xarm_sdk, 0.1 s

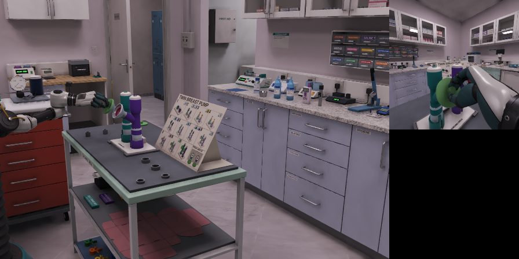R 473 -513 234, 73 -41 -55, -4 -83 56, 12, tips 15 32 124, 25 59 126, 5 60 125, -9 40 62, -20 39 56. Base. Camera -967 -1839 613, 84 48 -26, 49 -87 0
arm.set_servo_cartesian([473.2, -513.2, 234.2, 134.6, -38.2, 29.4])
arm.set_gripper_position(110)
arm.move_thumb(14.6, 32.4, 124.1)
arm.move_index(24.5, 59.5, 125.8)
arm.move_middle(5.3, 60.3, 125.1)
arm.move_ring(-9.4, 40.3, 62.0)
arm.move_little(-20.4, 39.0, 56.0)
base.move(0.0, 0.0, 0.0)

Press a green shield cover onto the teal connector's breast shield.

arm.set_servo_cartesian([475.0, -513.3, 233.5, 138.9, -42.1, 23.1])
arm.set_gripper_position(3)
arm.move_thumb(17.3, 54.3, 116.2)
arm.move_index(21.4, 46.5, 120.8)
arm.move_middle(5.2, 50.5, 120.1)
arm.move_ring(-10.4, 40.3, 59.1)
arm.move_little(-20.0, 39.8, 54.5)
base.move(0.1, -0.1, 0.0)
